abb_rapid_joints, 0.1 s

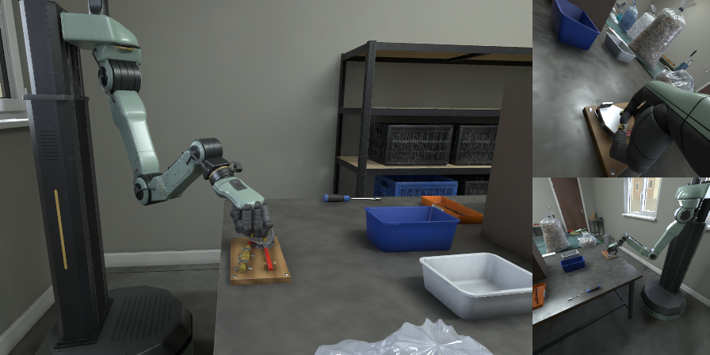R joints 55 20 105 0 -79 1, 458 -505 30, 9 -11 -99, 56 -82 14, 6, tips 23 38 128, 25 72 130, 8 54 76, -14 52 67. Torso joints 484. Base. Camera 316 -1266 361, 22 95 -22, 97 -22 1
MoveAbsJ [55.1,19.7,104.6,0.4,-79.2,0.7], vmax, fine, tool0;
g_MoveTo 5.8;
Set_thumb [22.8,38.2,128.1];
Set_index [24.5,72.4,129.9];
Set_middle [8.4,53.8,75.8];
Set_ring [-14.2,52.0,67.3];
Set_torso [484.0];
Set_base [0.0,0.0,0.0];

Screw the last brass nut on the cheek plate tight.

MoveAbsJ [59.5,21.2,102.2,14.3,-79.8,-18.5], vmax, fine, tool0;
g_MoveTo 6.4;
Set_thumb [22.5,37.7,128.4];
Set_index [24.5,72.5,129.8];
Set_middle [8.4,53.1,76.2];
Set_ring [-13.7,51.9,67.6];
